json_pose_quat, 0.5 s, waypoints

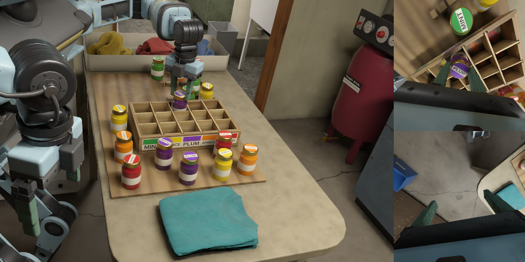R 379 -324 1040, 0 0 -100, 0 100 0, 110. L 423 357 889, 0 0 -100, 96 -26 0, 42. Base. Camera 625 -697 1470, -10 83 -55, 97 21 13
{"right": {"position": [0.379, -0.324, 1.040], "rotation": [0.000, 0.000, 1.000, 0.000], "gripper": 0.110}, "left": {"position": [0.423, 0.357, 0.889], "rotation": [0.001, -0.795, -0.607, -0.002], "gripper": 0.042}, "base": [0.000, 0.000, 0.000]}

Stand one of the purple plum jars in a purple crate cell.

{"left": {"position": [0.422, 0.357, 0.871], "rotation": [0.000, -0.795, -0.607, -0.002], "gripper": 0.057}}
